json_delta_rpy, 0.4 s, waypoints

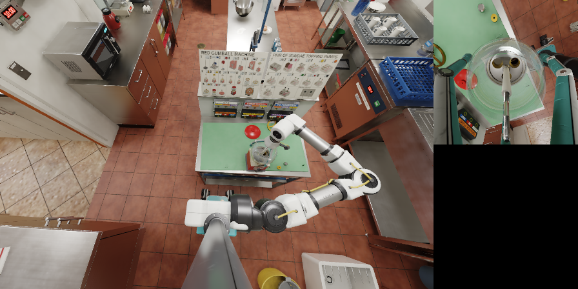R 387 -292 1136, 0 0 -100, -55 84 0, 171, tips 0 -92 200, 80 46 200, -79 46 200. Base. Camera 33 -8 2025, 40 3 -92, 6 -100 -1

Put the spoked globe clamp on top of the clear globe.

{"arm": {"position": {"x": 0.2, "y": -0.5, "z": 27.7}, "grip": 1.00, "thumb": {"thumb_x": 0.0, "thumb_y": -3.6, "thumb_z": -0.6}, "index": {"index_x": 3.5, "index_y": 1.8, "index_z": -0.1}, "middle": {"middle_x": -3.5, "middle_y": 2.2, "middle_z": -0.6}}, "base": {"forward": 0.1, "left": 0.0, "turn_left": 0.0}}
